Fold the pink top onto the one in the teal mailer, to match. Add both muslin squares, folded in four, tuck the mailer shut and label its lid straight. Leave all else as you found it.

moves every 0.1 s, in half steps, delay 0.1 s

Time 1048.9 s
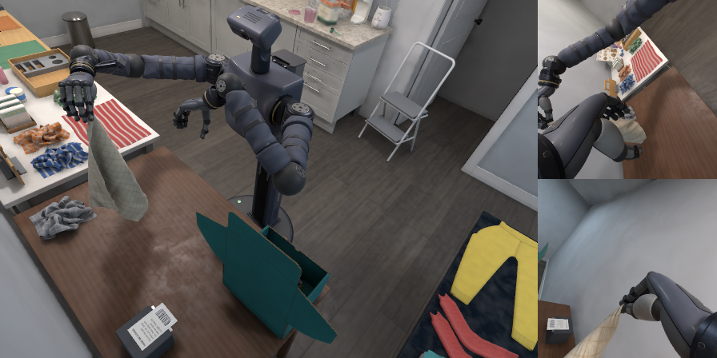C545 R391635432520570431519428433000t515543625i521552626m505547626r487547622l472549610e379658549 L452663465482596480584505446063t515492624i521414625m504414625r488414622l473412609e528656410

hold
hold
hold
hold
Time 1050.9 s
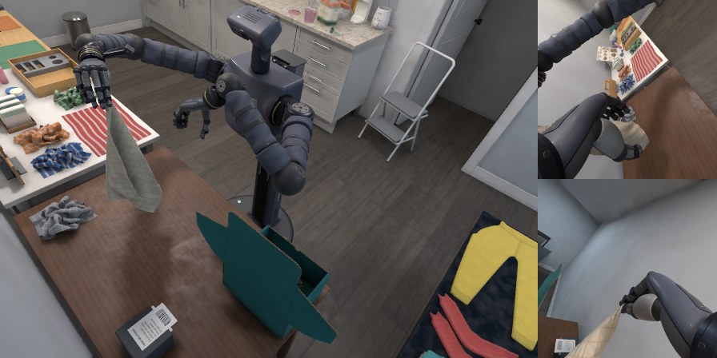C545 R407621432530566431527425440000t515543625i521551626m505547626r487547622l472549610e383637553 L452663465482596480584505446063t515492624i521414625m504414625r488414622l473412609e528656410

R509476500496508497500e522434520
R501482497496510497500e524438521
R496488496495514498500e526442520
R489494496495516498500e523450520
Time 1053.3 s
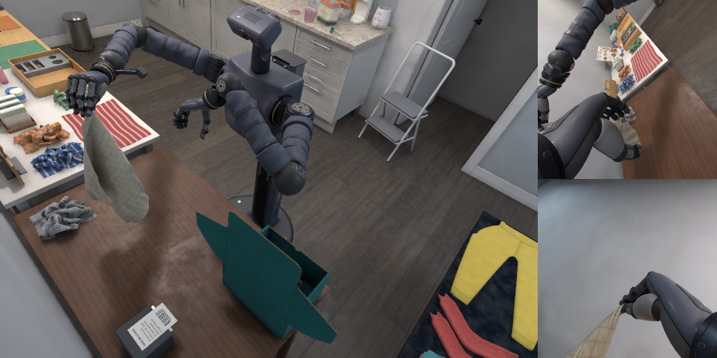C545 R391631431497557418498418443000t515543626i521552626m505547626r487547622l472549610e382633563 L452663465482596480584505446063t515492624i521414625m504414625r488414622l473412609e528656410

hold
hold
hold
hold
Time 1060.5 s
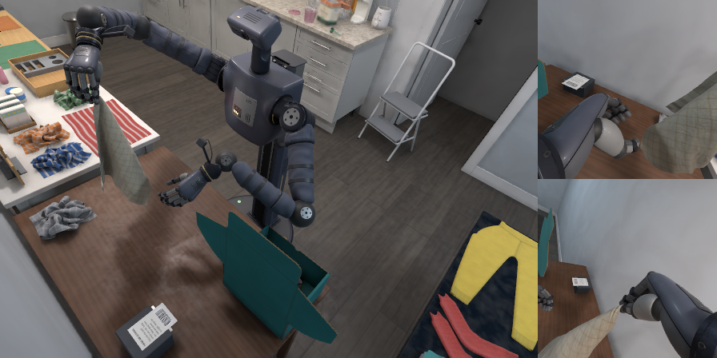C545 R391629445505594466511466407000t515543625i521552626m505547626r487547622l472549610e388623557 L433703434418553520524500597042t515482624i521425626m504425625r488425622l473422609e548711424

R492498506500468500500e495516478 L496496493501514502500
R495498507500468500500 L496496493499514503500
R495500507500468500500 L496494493499514503500
R495498507501466502500 L495494494501514502500
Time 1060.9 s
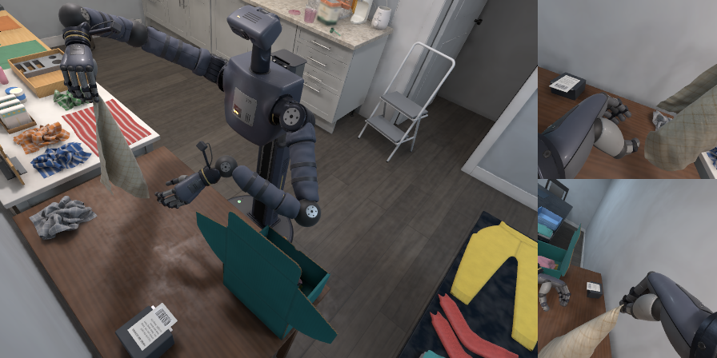C545 R390629447514594468535465413000t514543625i521552626m505548626r487547622l472549610e386628551 L432702432420552530536500593042t515482624i521425626m504425625r488425622l473422609e552706422

R493498508501466502500 L496496493501512502500
R492498506500468500500 L496496493501514502500
R494496505500470500500 L496496493500514504500
R497498504500482500500 L497496495
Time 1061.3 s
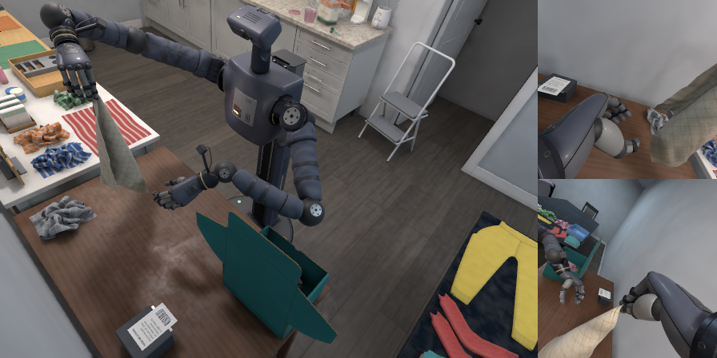C545 R388628449521594472555465424000t514543625i521551626m505548626r487547622l472549610e389630541 L431701431423550539545500589042t515482624i521425626m504425625r488425622l473422609e555703421

hold
hold
hold
hold
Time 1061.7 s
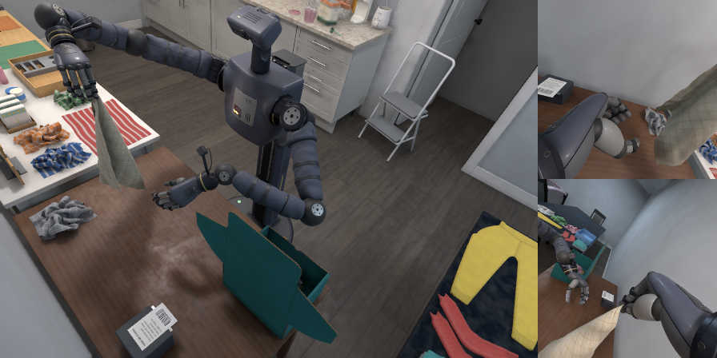C545 R388628449521594473557465426000t514543625i521551626m505548626r487547622l472549610e389630540 L430701431423550539546501589042t515482624i521425626m504425625r488425622l473422609e555703420

hold
hold
R501500502500498500500
hold
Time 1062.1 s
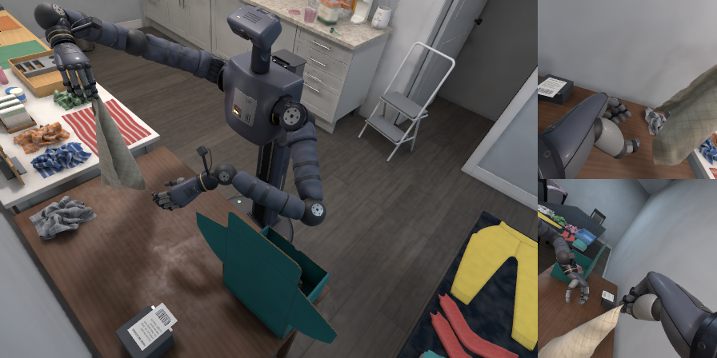C545 R388628449521594473557466426000t514543625i521551626m505548626r487547622l472549610e389630540 L431701431423550539546501589042t515482624i521425626m504425625r488425622l473422609e555703420

hold
hold
hold
hold
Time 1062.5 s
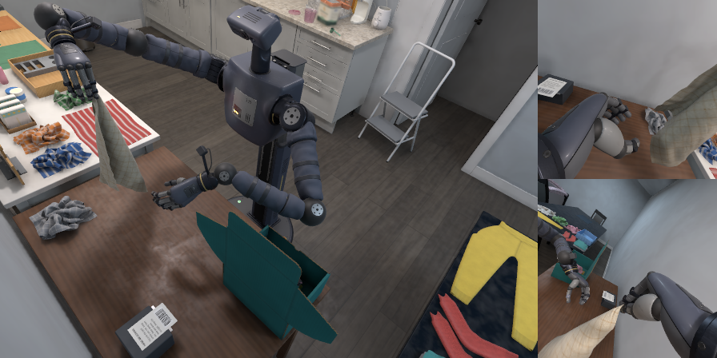C545 R388628449521594473558465426000t514543625i521551626m505548626r487547622l472549610e389630540 L430701431423550539546501589042t515482624i521425626m504425625r488425622l473422609e555703420

hold
hold
R500498500
hold
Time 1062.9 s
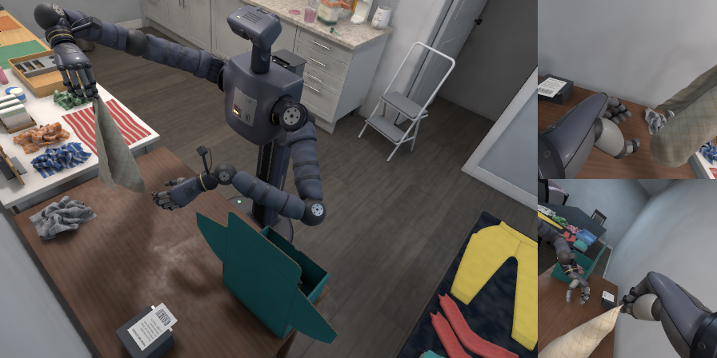C545 R388628449521594473558466426000t514543625i521551626m505548626r487547622l472549610e389630540 L430701431423550539546501589042t515482624i521425626m504425625r488425622l473422609e555703421

hold
hold
hold
hold
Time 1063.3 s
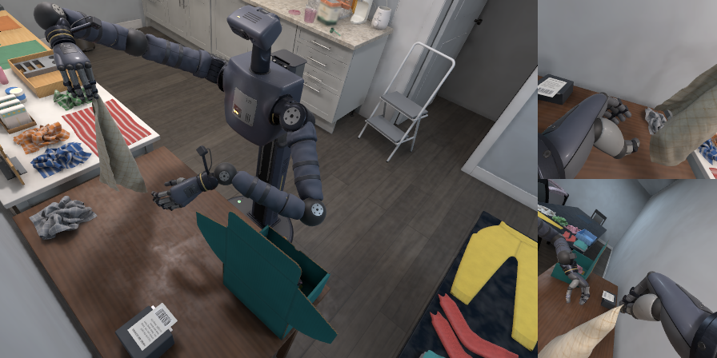C545 R388628449521594473558466426000t514543625i521551626m505548626r487547622l472549610e389630540 L430701431423550539546501589042t515482624i521425626m504425625r488425622l473422609e555703420

hold
hold
hold
hold
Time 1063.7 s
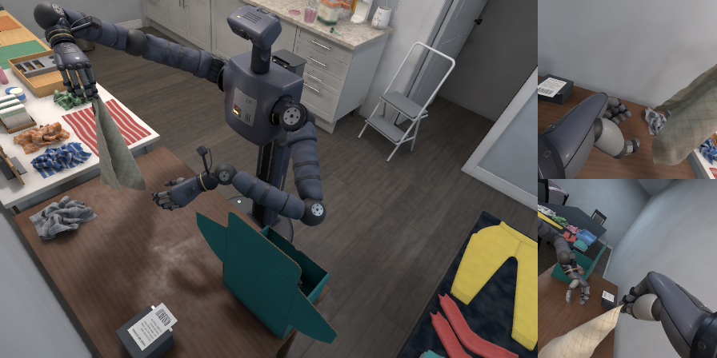C545 R388628449521594473558466426000t514543625i521551626m505548626r487547622l472549610e389630540 L430701431423550539546501589042t515482624i521425626m504425625r488425622l473422609e555703420

hold
hold
hold
hold
R498496514 L481496507501506502500e483492493
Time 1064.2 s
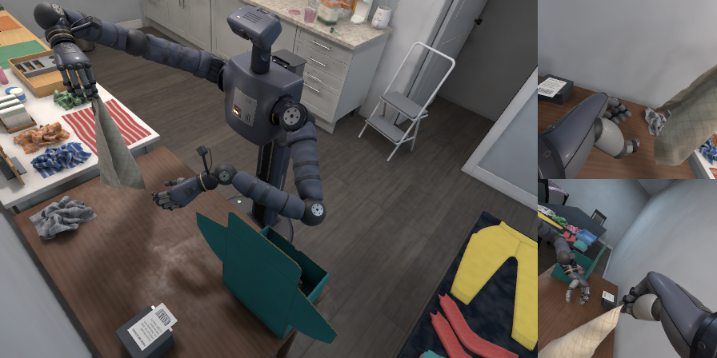C545 R388628449521594473558466426000t514543625i521551626m505548626r487547622l472549610e389630540 L430701431423550539546501589042t515482624i521425626m504425625r488425622l473422609e555703420

R498492528 L462492514503514501500e465492489
R497490535 L454490516504516503500e457496490
R497492535 L454490516504516503500
R498490532 L455490514502516504500
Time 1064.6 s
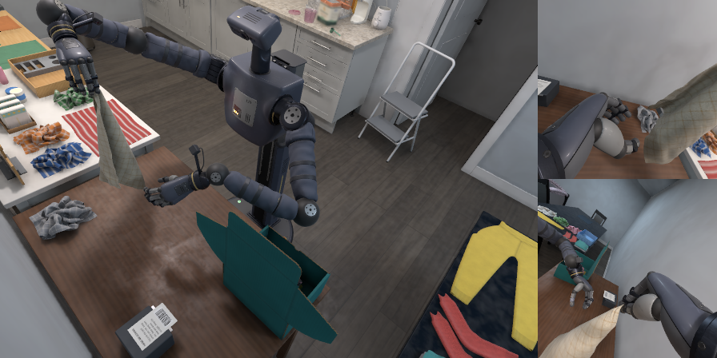C545 R388627455521594473558465426000t514543625i521551626m505548626r487547622l472549610e387630546 L422699434427547549555500583042t515482624i521425626m504425625r488425622l473422609e547702418

R500490531e493492530 L457490513502516504500
R500490531 L457490513504514503500
R498490532 L456490515504514503500
R497490535 L454490516502516504500
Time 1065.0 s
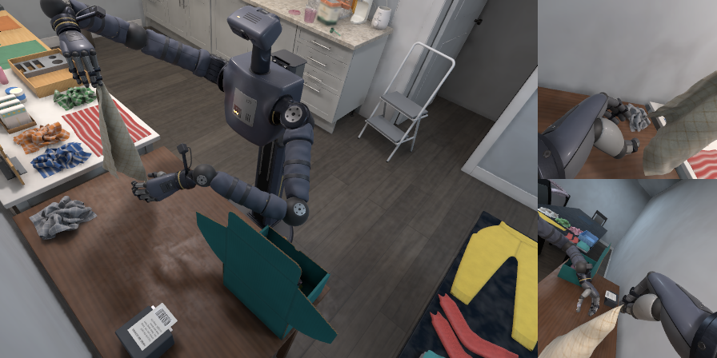C545 R388624462521594473558465426000t514543625i521551626m505548626r487547622l472549610e385630552 L412697438432544558564499577042t515482624i521425626m504425625r488425622l473422609e537700417

R497492530501498502500 L458492514502514504500
R498494519 L475494508502508504500
hold
hold
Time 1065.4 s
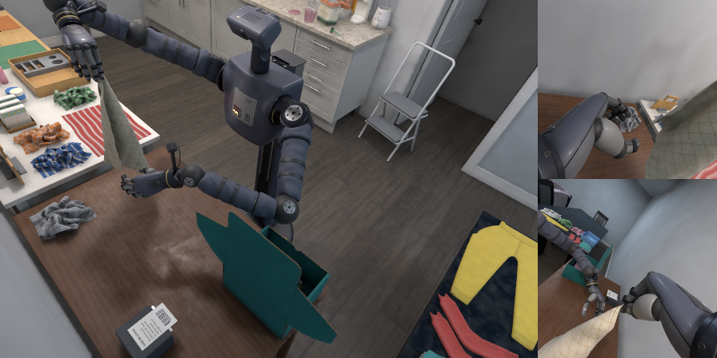C545 R387623467521594473558466426000t514543625i521551626m505548626r487547622l472549610e385630556 L406696440435543563570500572042t515482624i521425626m504425625r488425622l473422609e532699417

hold
hold
hold
hold
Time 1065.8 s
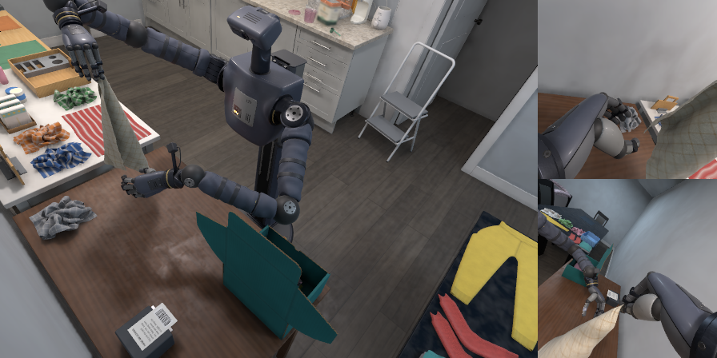C545 R387623466521594473558466426000t514543625i521551626m505548626r487547622l472549610e385630555 L407696440435542563569500572042t515482624i521425626m504425625r488425622l473422609e532699417

hold
hold
hold
hold
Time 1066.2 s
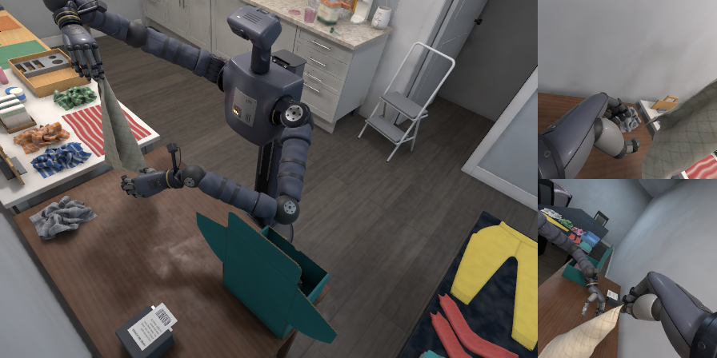C545 R387623466521594473558466426000t514543625i521551626m505548626r487547622l472549610e385630555 L407696440435542563569500572042t515482624i521425626m504425625r488425622l473422609e532699417

hold
hold
hold
hold
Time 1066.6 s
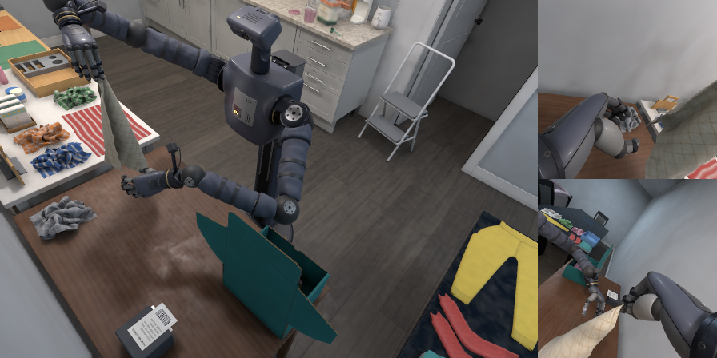C545 R387623466521594473558466426000t514543625i521551626m505548626r487547622l472549610e385630555 L407696440435542563569500572042t515482624i521425626m504425625r488425622l473422609e532699417

hold
hold
hold
hold
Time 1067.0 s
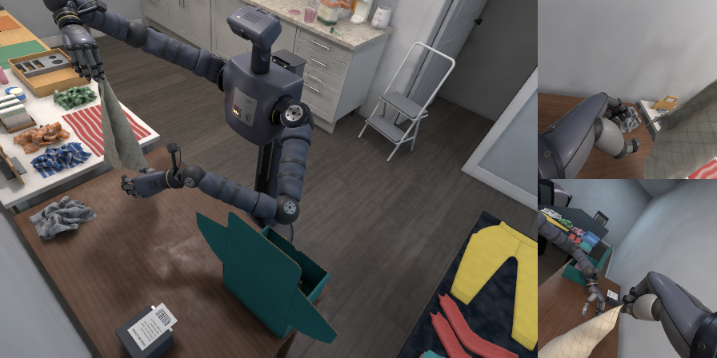C545 R387623466521594473558466426000t514543625i521551626m505548626r487547622l472549610e385630555 L407696440435542563569500572042t515482624i521425626m504425625r488425622l473422609e532699417

hold
hold
hold
hold
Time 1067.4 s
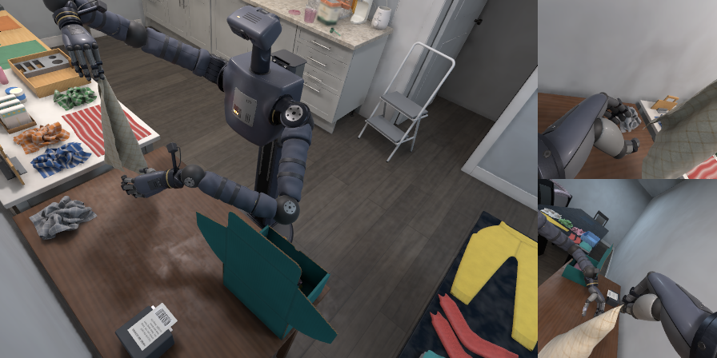C545 R387623466521594473558466426000t514543625i521551626m505548626r487547622l472549610e385630555 L407696440435542563569500572042t515482624i521425626m504425625r488425622l473422609e532699417

hold
hold
hold
hold
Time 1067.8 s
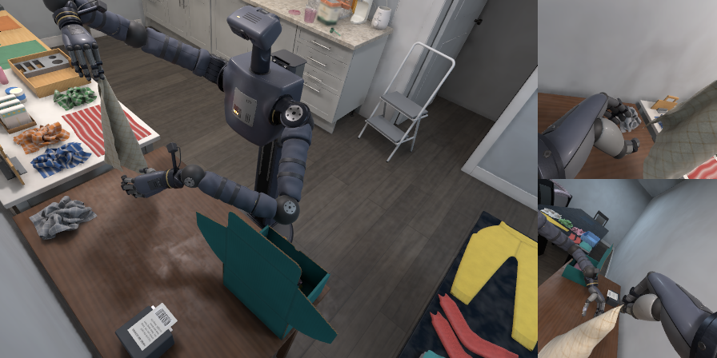C545 R387623466521594473558466426000t514543625i521551626m505548626r487547622l472549610e385630555 L407696440435542563569500572042t515482624i521425626m504425625r488425622l473422609e532699417

hold
hold
hold
hold
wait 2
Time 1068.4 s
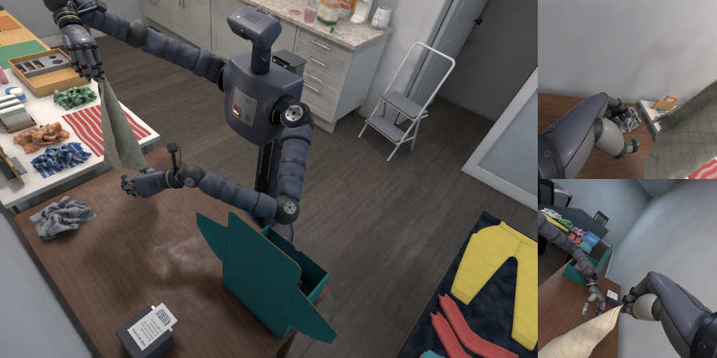C545 R387623466521594473558466426000t514543625i521551626m505548626r487547622l472549610e385630555 L407696440435542563569500572042t515482624i521425626m504425625r488425622l473422609e532699417

hold
hold
hold
hold
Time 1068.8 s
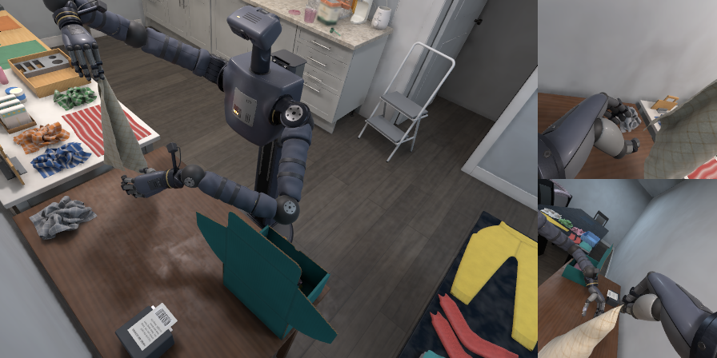C545 R387623466521594473558466426000t514543625i521551626m505548626r487547622l472549610e385630555 L407696440435542563569500572042t515482624i521425626m504425625r488425622l473422609e532699417

hold
hold
hold
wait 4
L490502512500496500500t500498500i500502500m500501500r500502500l500502500
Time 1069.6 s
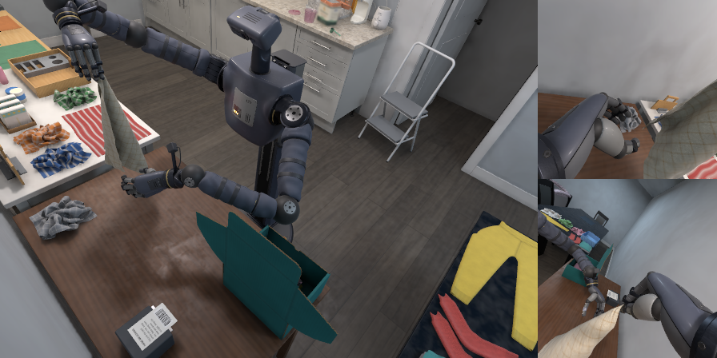C545 R387623466521594473558466426000t514543625i521551626m505548626r487547622l472549610e385630555 L407696440435542563569500572042t515482624i521425626m504425625r488425622l473422609e532699417

L482502522500492500500t501491499i500505499m500503499
L476504528500492500500t500496500i500503500m500502500
L475504526500492500500t501489498i500506499m500504499
L478504522500492500500t499503500i500499500m500500501
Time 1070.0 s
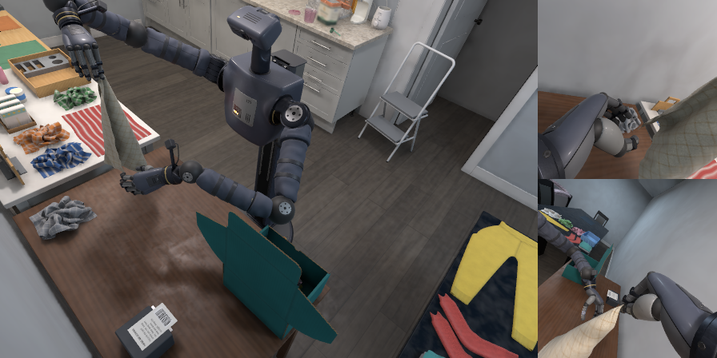C545 R387623466521594473558466426000t514543625i521551626m505548626r487547622l472549610e385630555 L403697444432543560566500575033t515476624i521428625m504427625r488426622l473424609e526704421

L482502518500494500500
L482502518500494500500t499507501m500499500e479508511
L482502518500494500500
L480502519500496500500
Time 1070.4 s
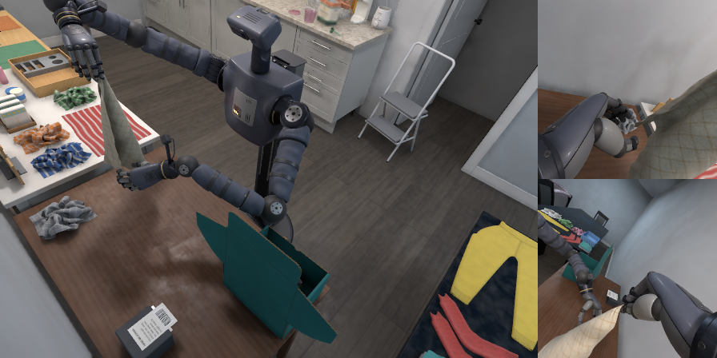C545 R388623466521594473559466426000t514543625i521551626m505548626r487547622l472549610e385629556 L398697448429543556562500578036t515479624i521428625m504427625r488426622l473424609e521706423

L481502516500496500500
L489502510
L497500504
hold
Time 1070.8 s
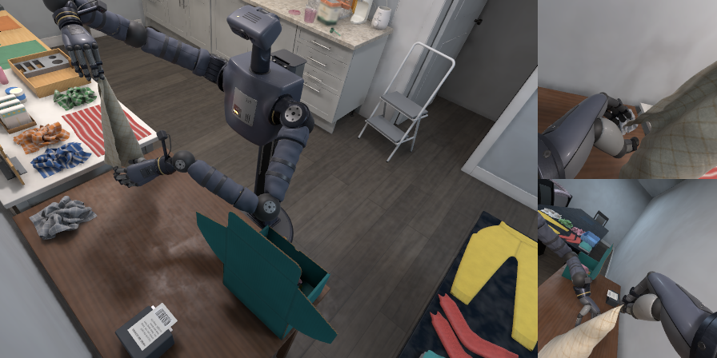C545 R387623467521594473558466426000t514543625i521551626m505548626r487547622l472549610e385630556 L395698451428542555560500580037t515479624i521428625m504427625r488426622l473424609e517708425

hold
hold
hold
L498500501t500495500i500504500m500504500r499506500l500505500
L497502504
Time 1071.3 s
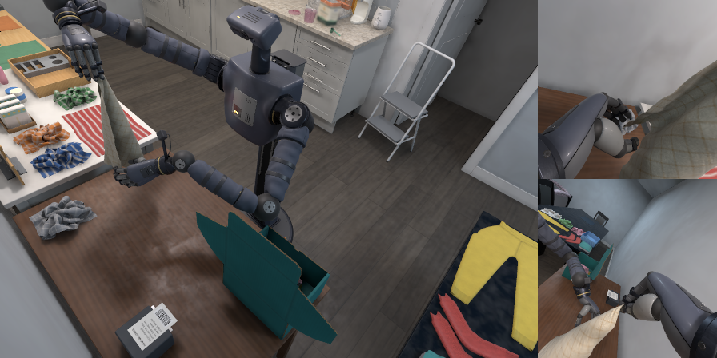C545 R387623466521594473558466426000t514543625i521551626m505548626r487547622l472549610e385630556 L395698451428542555560500580035t515479624i521428625m504428625r488428622l472425609e517708425

L496504504t500495500i500504500m500504500r500506500l500505500
L497504504t500496500i500504500m500504500r500506500l500505500
L499502503t500496500i500504500m500504500r500506500l500505500
Lt500496500i500504500m500504500r500506500l500505500
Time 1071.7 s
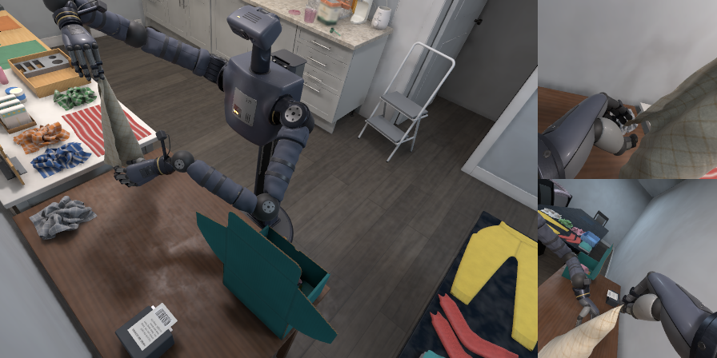C545 R387623466521594473558466426000t514543625i521551626m505548626r487547622l472549610e385630556 L394698452428543555560500580024t515473624i521434625m504434625r487436622l472432609e517708426

Lt500496500i500504500m500504500r500506500l500505500
Lt500496500i500504500m500504500r500506500l500505500
Lt500496500i500504500m500504500r500506500l500505500
Lt500496500i500504500m500504500r500506499l500505500
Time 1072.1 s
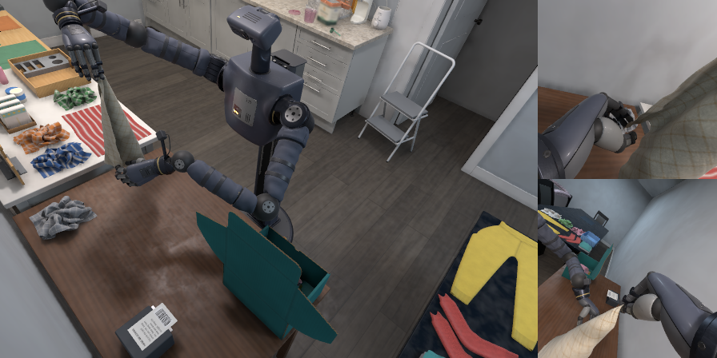C545 R387623466521594473558466426000t514543625i521551626m505548626r487547622l472549610e385630556 L394698452428542555560500580014t515468624i521439625m504438625r487443622l472438609e517708426

Lt500496500i500504500m500504500r500506499l500505500
Lt500496500i500504500m500504500l500505500
Lt500496500i500504500m500505500r500502500l500505500
Lt500496500i500504500m500505500
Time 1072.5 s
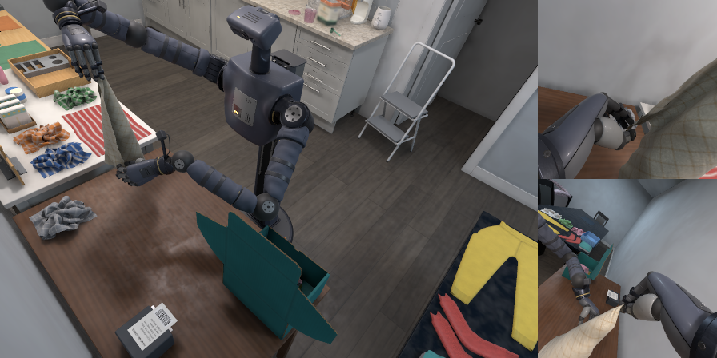C545 R387623466521594473558466426000t514543625i521551626m505548626r487547622l472549610e385630556 L394698452428542555560500580004t515463624i521444625m504444625r487449621l472445609e517708426

Lt500495500i500505500m500505500
Lt500495500i500505500m500505500r500504500l501505500
Lt500495500i500505500m500505500
Lt500494500i500506499m500505500
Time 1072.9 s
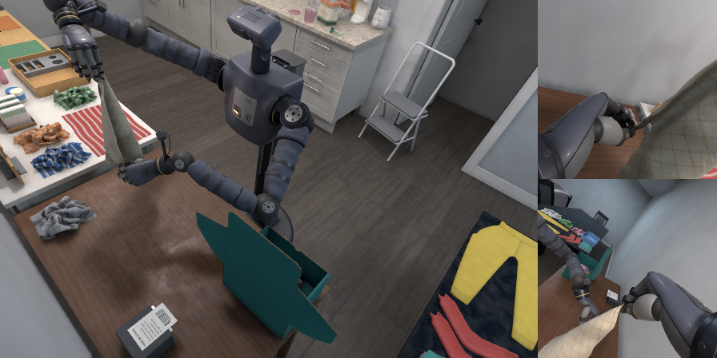C545 R387623466521594473558466426000t514543625i521551626m505548626r487547622l472549610e385630556 L394698452428542555560500580000t515460625i521447626m504449626r487452622l472450609e517708426

Lt500493499i500506498m500504500
Lt500492497i500506498m500502499
Lt501482493i499511496m501505497
Lt502474489i498515494m501507496
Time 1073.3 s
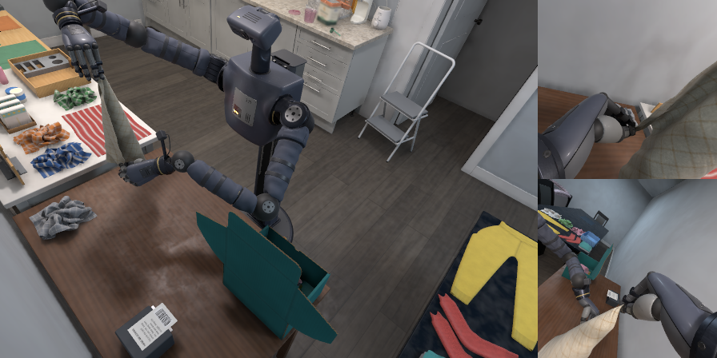C545 R387623466521594473558466426000t514543625i521551626m505548626r487547622l472549610e385630556 L394698452428542555560500580000t515459625i522449626m504451626r487453621l473451609e517708426

R502504504501506497500 L510498497497500499500t503473489i498515494
R502512513503514496500 L528494493493500495500m500507496
R503516519504520496500 L541490488491500491500
R505516522504522496500 L546488486490502489500
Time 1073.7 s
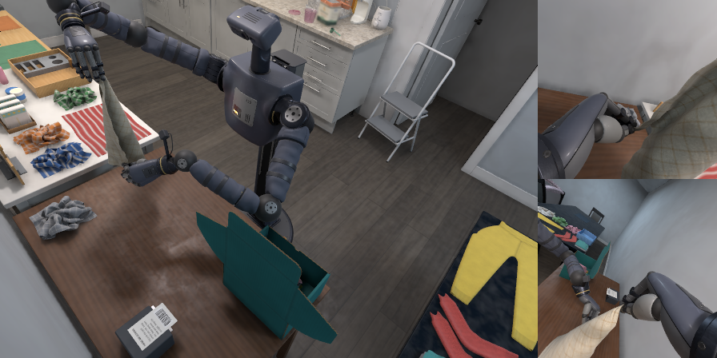C545 R388626469521594473551466421000t514543625i521551626m505548626r487547622l472549610e383631561 L399697450429547553560501580000t515455624i525450625m503452625r487453621l473451609e520706424

R505516520504522496500 L546488486490502489500
R505518518504522496500 L545488486490500489500
R503518519504522496500 L545490486490500489500e533470477
R503516519504522496500 L545492486490502489500
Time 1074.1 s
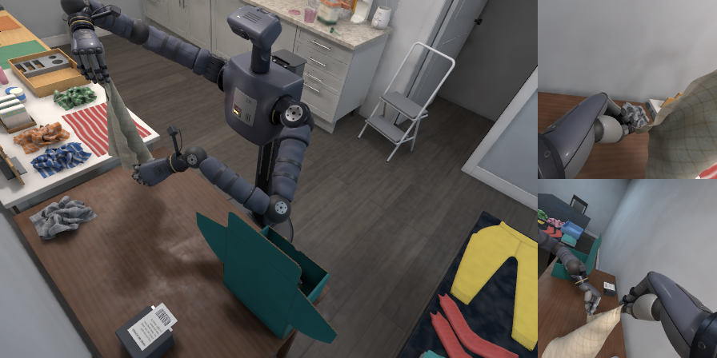C545 R388630473519594473536468412000t515543625i521552626m505547626r487547622l472549610e382633571 L409695447434556549561502579000t515455624i525450626m503452625r487453621l473451609e527701419

R505518518504522494500 L543488487488502490500
R506522517504522494500e503500541 L542486490490502489500
R508524516504522496500 L542484490490500489500
R508522516504522496500 L539484489490500489500
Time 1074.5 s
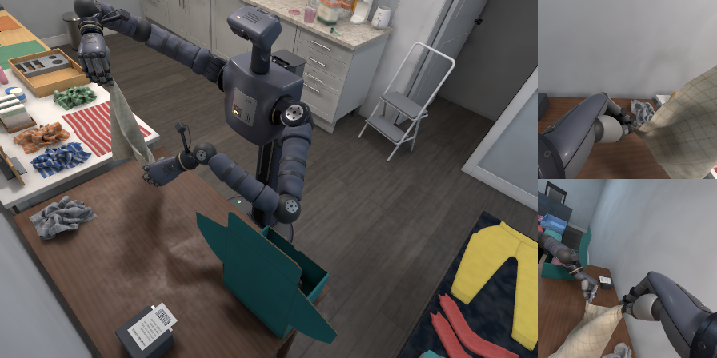C545 R390634476519594473519470407000t515543625i521552626m505547626r487547622l472549610e383634580 L419693444439565545562504579000t514454624i525451625m503452625r487453621l473451609e534695415

R507522514504522496500 L539482489490502489500
R507524514504522496500 L540484491490502489500
R507524514504522496500 L539484489490500489500
R507524514504522496500 L540484491490500489500
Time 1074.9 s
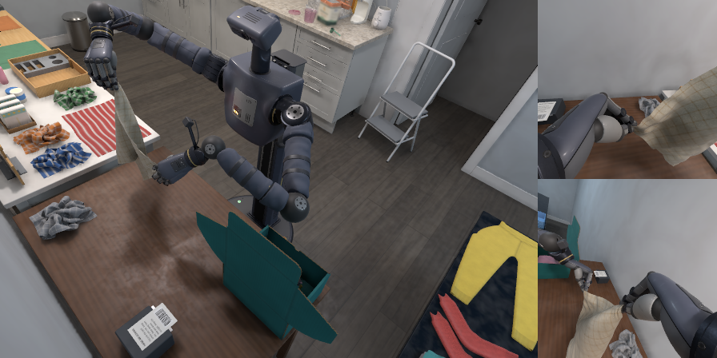C545 R391639480517595473502472404000t515543625i521552626m505547626r487547622l472549610e383635587 L428690442444573540562505578000t515454624i525450626m503452625r487453621l473451609e539689413

R509526513504522496500 L538482492490502489500
R511528512504522496500 L537482493490502489500
R513528512504522496500 L536480495490502489500
R514530511506522495500 L534478496490500489500
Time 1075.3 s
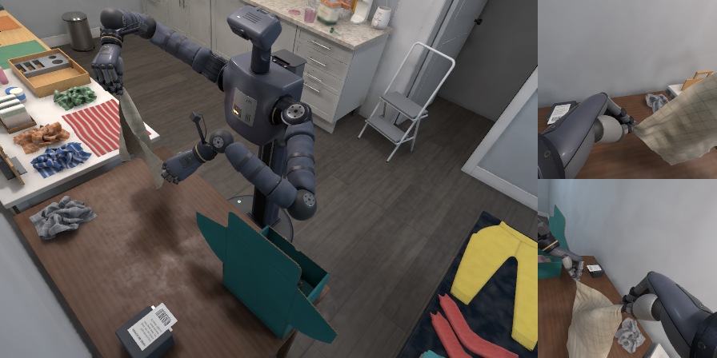C545 R393646482516595473485475404000t515543625i521552626m505546626r487547622l472549610e384636592 L436686440450580535564506577000t515453624i525450626m503452625r487453621l473451609e543683411

R513528509504522496500 L533478495490500489500
R512528510504522496500 L535480494490502489500
R512528510504522496500e507494514 L536478495490502489500e515468495
R513530509504522496500 L534478496487500488500e511466495
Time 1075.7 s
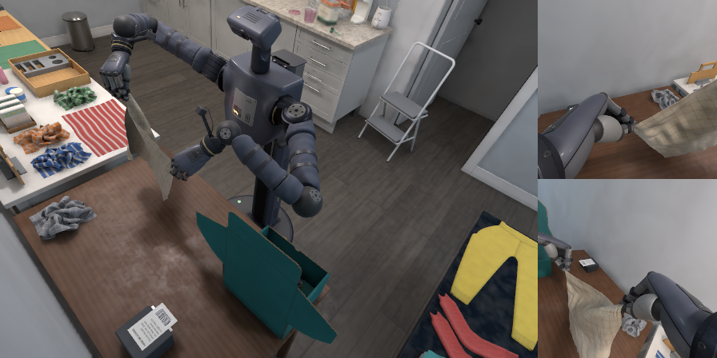C545 R396651484515595474471479407000t515543625i521552626m505546626r487547622l472549610e385636595 L443682439456585529564507576000t515453624i525450626m503452625r487453621l473451609e545679410

R515530508504522496500 L532478497488500490500
R517532507506522495500 L529478499490502489500
R518532504506522495500 L527476500490502489500
R520534504504522496500 L528476502490500489500
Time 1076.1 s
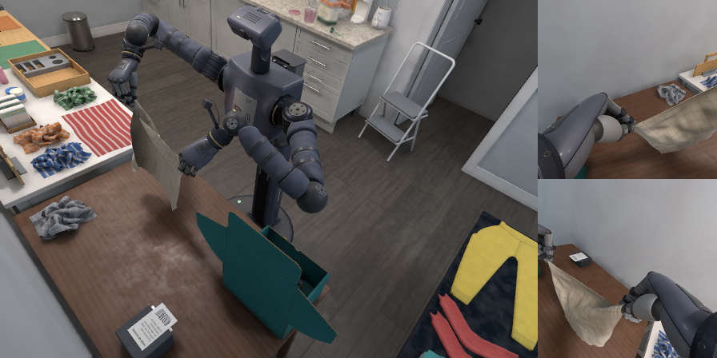C545 R399658486515596475455484412000t515544625i521552626m505546625r487547622l472549610e386635597 L450678438463590522565508575000t515453624i525450626m503452625r487453621l473451609e547673409

R520534504504522496500 L528476502490500489500
R520532504504522496500 L528474502490502489500
R520532504504522496500 L528474502490502489500
R520534504504522496500 L528476502490500489500
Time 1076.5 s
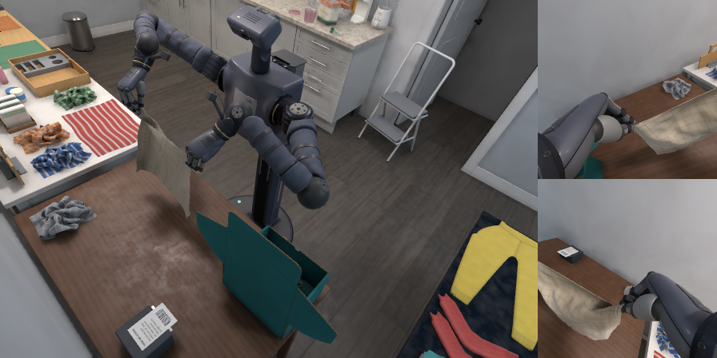C545 R404666487514596475439489422000t515544625i521552626m505546625r487547622l472549610e386633594 L457672438471595515567509574000t515453624i525450626m503452625r487453621l473451609e547666409

R515526504504518496500 L521482501491500491500
hold
R503502501
R500500500
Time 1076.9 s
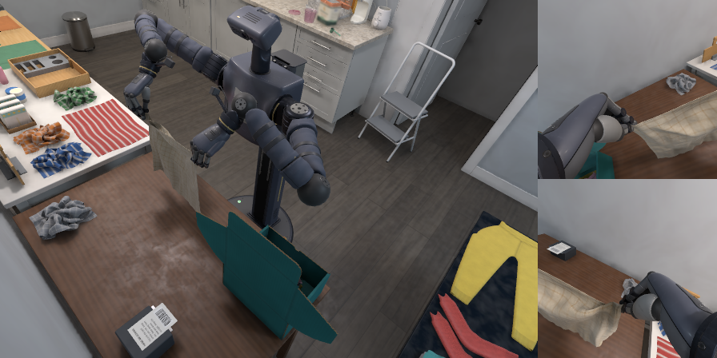C545 R406669487514596476433491427000t516544625i521552626m505545625r487547622l472549610e386632592 L460669438475596511567509574000t515453624i525450626m503452625r487453621l473451609e547664409

hold
hold
hold
hold
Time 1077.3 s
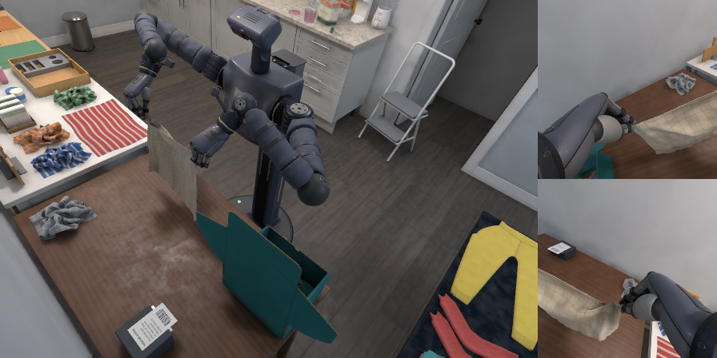C545 R406670487514596476433491426000t516544625i521552626m505545625r487547622l472549610e386632592 L460670438475596511567509574000t515453624i525450626m503452625r487453621l473451609e547664409

hold
hold
hold
hold
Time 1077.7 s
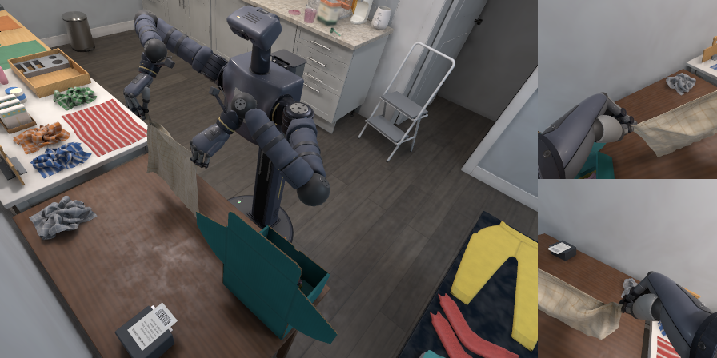C545 R406670487514596476433491426000t516544625i521552626m505545625r487547622l472549610e386632592 L460670438475596511567509574000t515453624i525450626m503452625r487453621l473451609e547664409

hold
hold
hold
hold
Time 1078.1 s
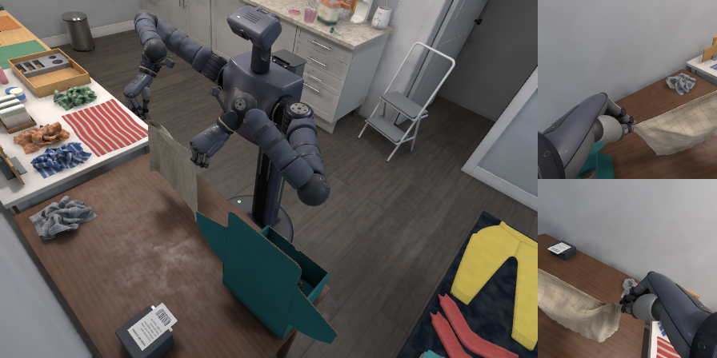C545 R406670487514596476433491426000t516544625i521552626m505545625r487547622l472549610e386632592 L460670438475596511567509574000t515453624i525450626m503452625r487453621l473451609e547664409

hold
hold
hold
hold
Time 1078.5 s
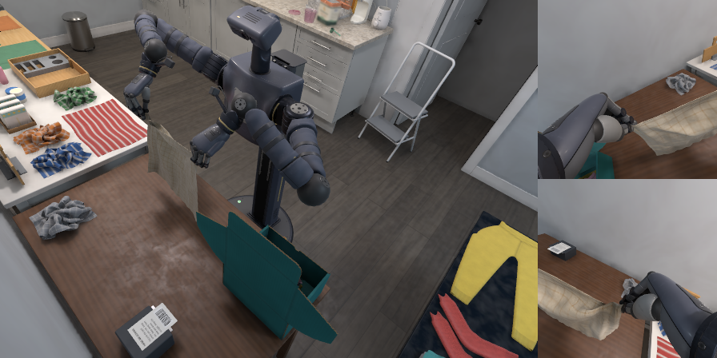C545 R406670487514596476433491426000t516544625i521552626m505545625r487547622l472549610e386632592 L460670438475596511567509574000t515453624i525450626m503452625r487453621l473451609e547664409

hold
hold
hold
hold
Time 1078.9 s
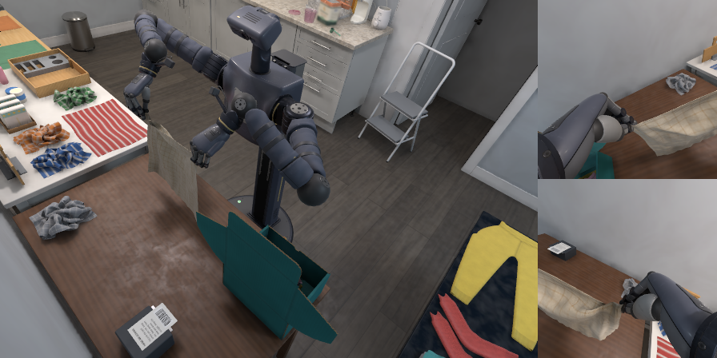C545 R406670487514596476433491426000t516544625i521552626m505545625r487547622l472549610e386632592 L460670438475596511567509574000t515453624i525450626m503452625r487453621l473451609e547664409

hold
hold
hold
hold
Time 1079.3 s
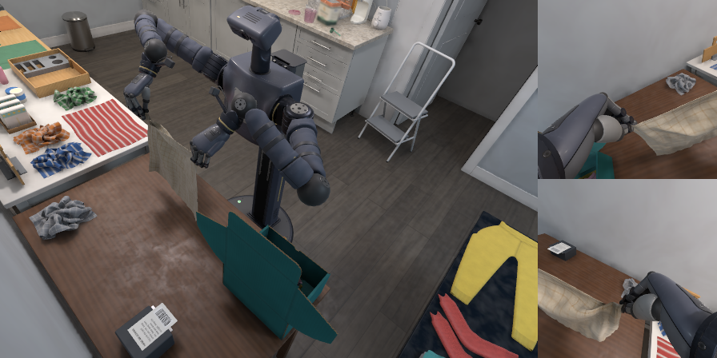C545 R406670487514596476433491426000t516544625i521552626m505545625r487547622l472549610e386632592 L460670438475596511567509574000t515453624i525450626m503452625r487453621l473451609e547664409

hold
hold
hold
hold
hold
